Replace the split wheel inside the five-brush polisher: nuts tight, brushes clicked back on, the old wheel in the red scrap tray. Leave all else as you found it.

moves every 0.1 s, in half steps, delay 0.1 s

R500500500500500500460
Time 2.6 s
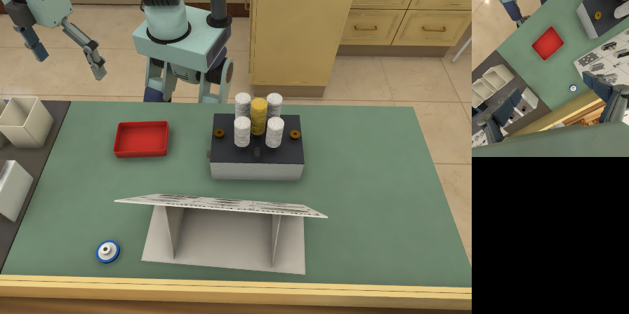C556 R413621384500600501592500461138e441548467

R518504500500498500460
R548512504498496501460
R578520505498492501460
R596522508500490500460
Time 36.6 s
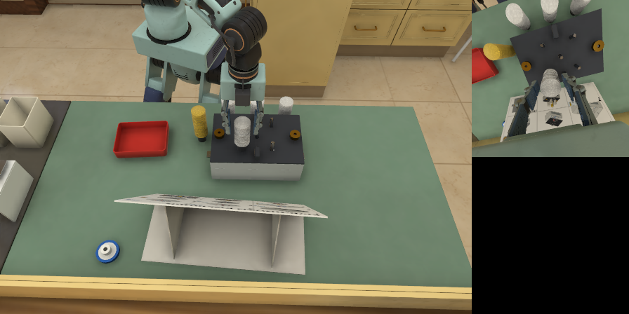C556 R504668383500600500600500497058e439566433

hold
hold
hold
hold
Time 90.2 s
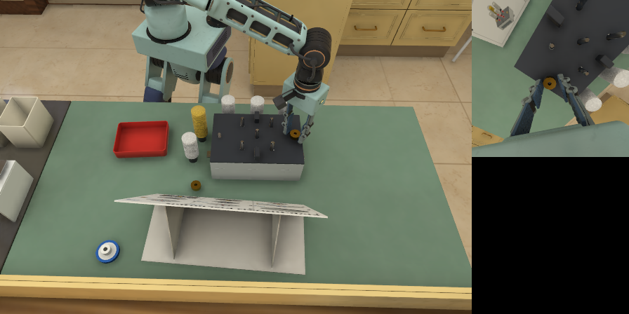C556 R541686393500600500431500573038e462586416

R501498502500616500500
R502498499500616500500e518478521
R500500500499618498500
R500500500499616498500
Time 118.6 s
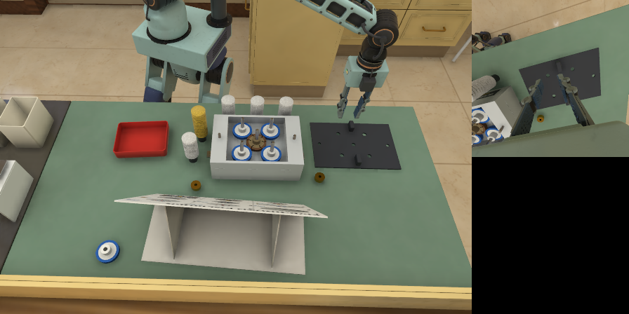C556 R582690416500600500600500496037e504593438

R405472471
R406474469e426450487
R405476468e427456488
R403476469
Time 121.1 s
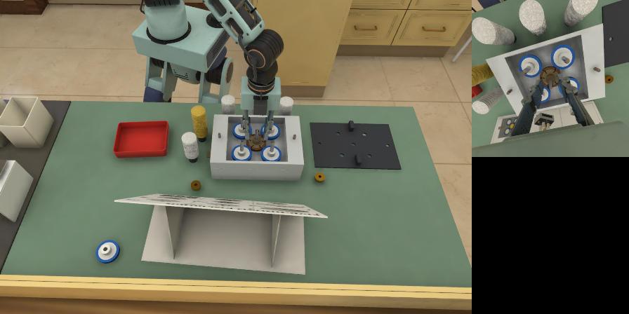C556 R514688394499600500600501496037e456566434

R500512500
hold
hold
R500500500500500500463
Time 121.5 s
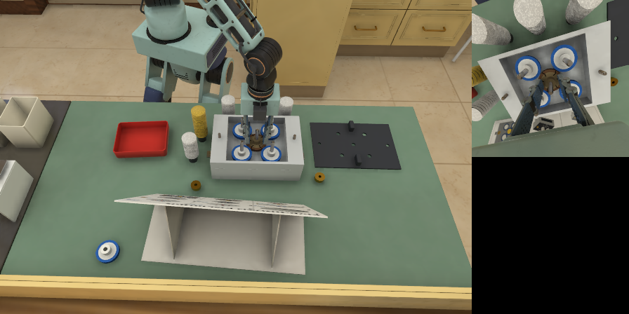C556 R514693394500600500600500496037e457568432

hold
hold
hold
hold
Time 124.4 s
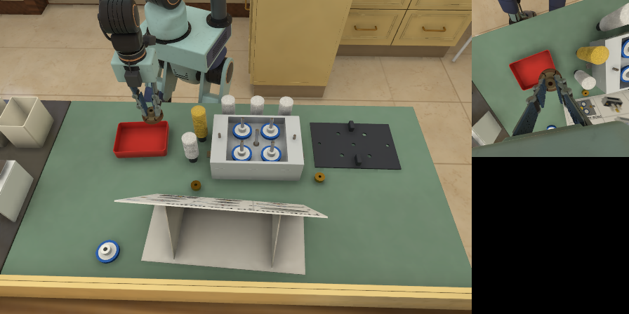C556 R437675405501600500600499496023e436548471

R448574507
R477588504
R497572500
R502546499
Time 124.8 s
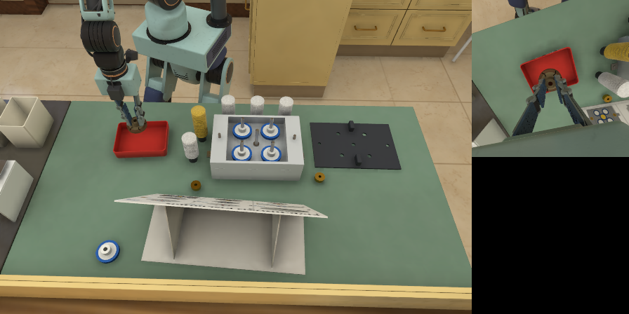C556 R425688407501600501600499496023e425552462

R502522499
hold
hold
R500500500
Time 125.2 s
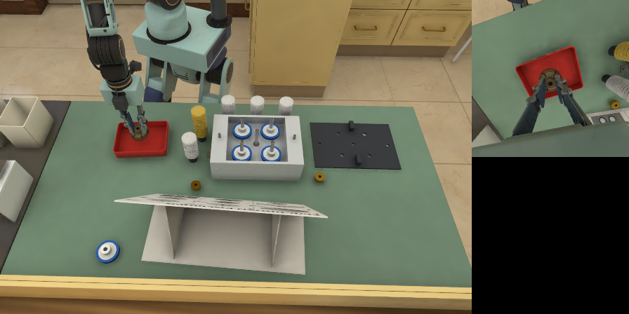C556 R425697406500600500600500496023e423554456

hold
hold
R500520500
R500542500
R500548500
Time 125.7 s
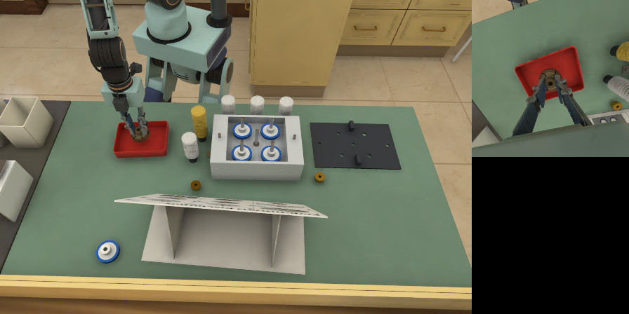C556 R425700406500600500600500496023e422555455

R501542502
R501528502
R500514500
R500506500
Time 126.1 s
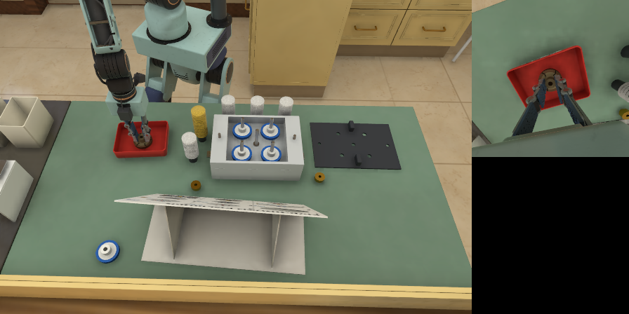C556 R426708407500600500600500496023e421559447

hold
hold
R500500500
hold
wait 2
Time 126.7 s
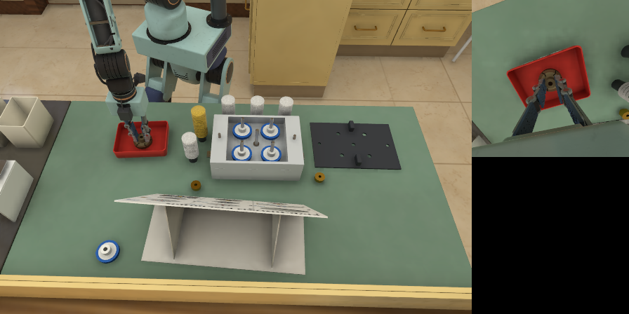C556 R425708406500600500600500496023e421559447

R500500500500500500515
hold
hold
hold
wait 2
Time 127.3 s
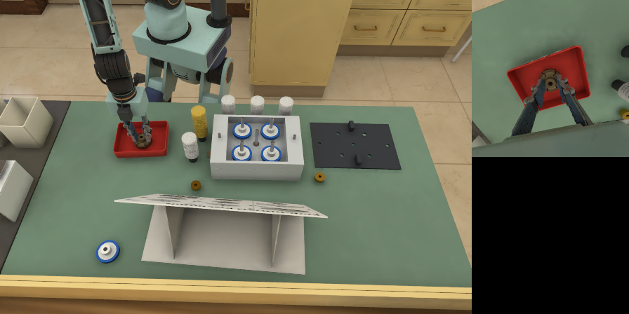C556 R425708407500600500600500496035e421559447

hold
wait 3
R500474500500500500508
R499446493
R495436470
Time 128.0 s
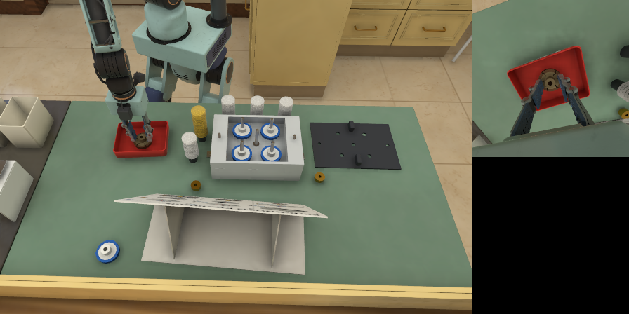C556 R426707407500600500600500496038e421558449

R494442440
R489468415500500500500
R488494403497500500500
R487506395
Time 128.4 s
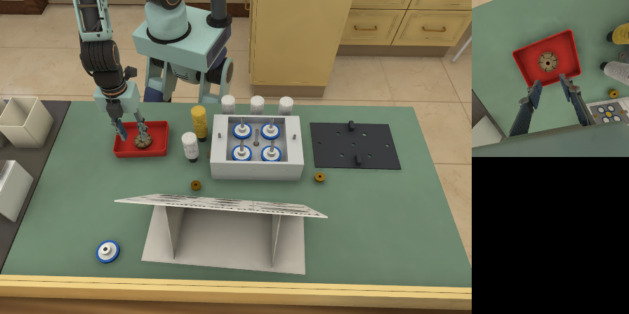C556 R424694395500600500600500496046e421557452

R489506397
R487506395497500500500
R486506397
R487506398496500501500
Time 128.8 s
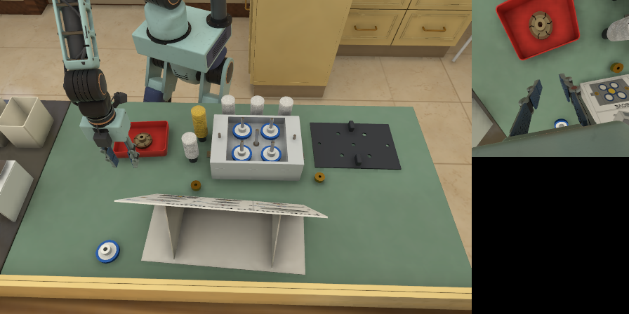C556 R422695372500600499600500496046e417566438

R489506397
R489506397496500501500
R487506395
R487506398496500501500
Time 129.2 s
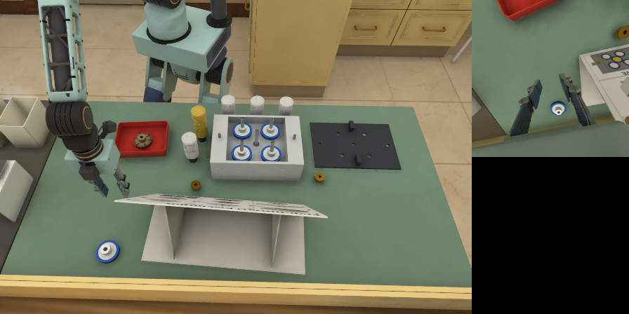C556 R419696349500600498600500496046e416579425

R489506397
R489506400496500501500
R489506407
R492512441496500501500
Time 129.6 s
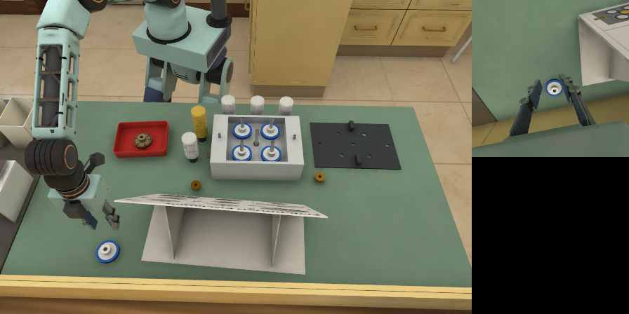C556 R416698326500600497600500496046e418598412

R497518471
R498512488
R499506496
hold
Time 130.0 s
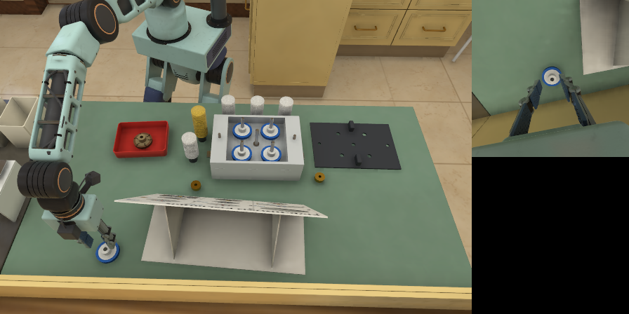C556 R416701318500600496600500496046e421610406

hold
hold
hold
R503514495
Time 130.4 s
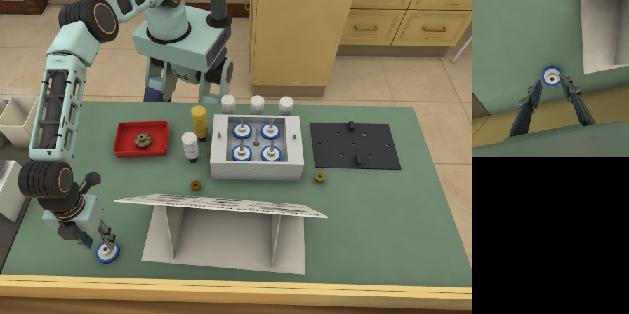C556 R415701318500600495600500496046e420609407

R506528492
R505534493
R500528497
R500518500
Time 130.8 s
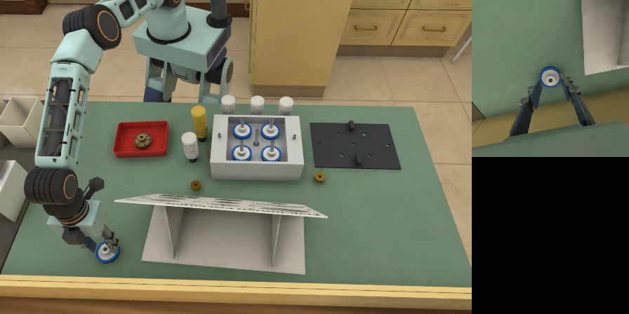C556 R416706317500600495600500496046e421614405

R502510499
hold
R500500500
R500500500500500500460
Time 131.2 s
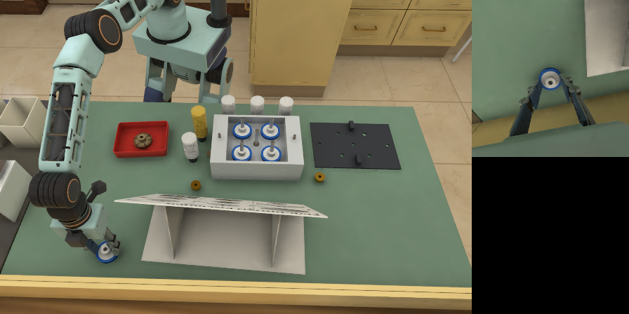C556 R416709317500600495600500496046e421615405

R500500500500500500460
R500500500500500500460
R500498500500500500463
hold
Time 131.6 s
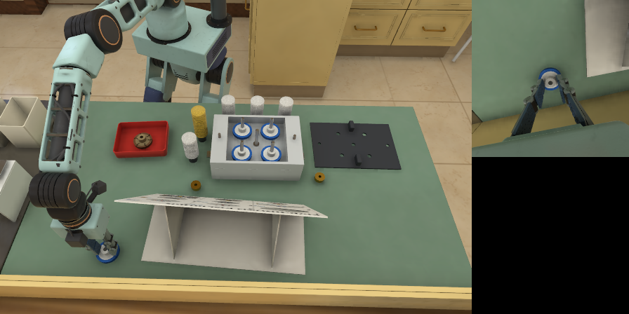C556 R416709317500600495600500496024e421615405

R500500500
hold
hold
R500480500
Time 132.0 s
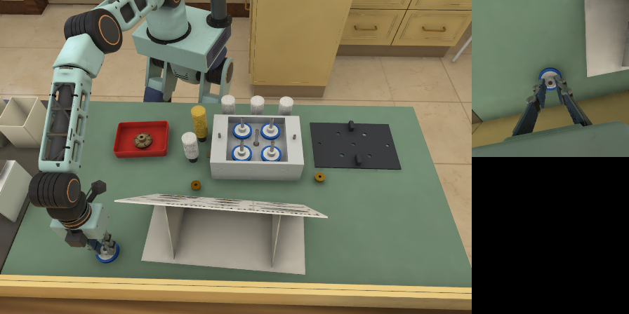C556 R416709317500600495600500496023e421615405

R500454500
R501424504
R503410516e491440523
R509418545
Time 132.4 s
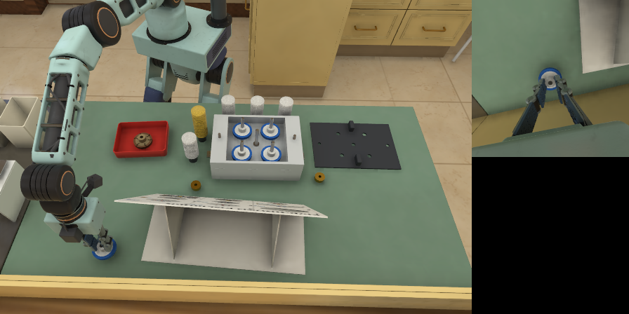C556 R416699317500600495600500496023e421610406

R515442574
R524464590
R530478598
R536486601
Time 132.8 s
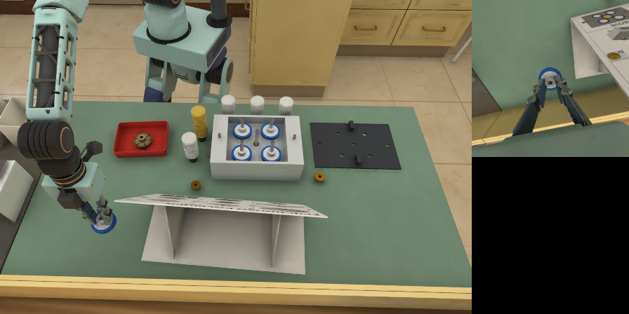C556 R419686331499600494600501496023e418587418

R540488600
R546488595
R552486592
R558486587
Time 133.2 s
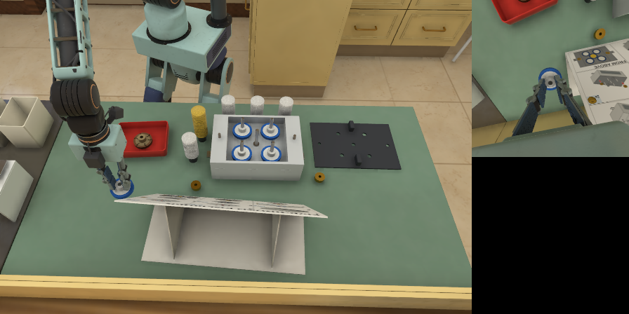C556 R427683350499600494600500496023e421569433

R564486585
R570486577
R576486572
R581488565
